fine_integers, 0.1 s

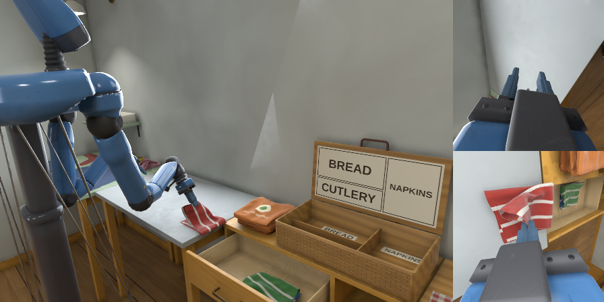R 500 -94 890, 14 -48 -87, 0 -87 48, 3. L 427 268 979, 56 0 -83, -83 0 -56, 40. Base. Camera -356 -1269 1547, 66 71 -27, 72 -69 -7
50040,-9368,89021,26305,513,1781,267,42660,26782,97947,-18771,18803,-5790,3990,0,0,0

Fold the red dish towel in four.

49935,-10701,90055,27532,374,2026,22,42638,26751,97970,-18767,18798,-5780,3989,0,2,1
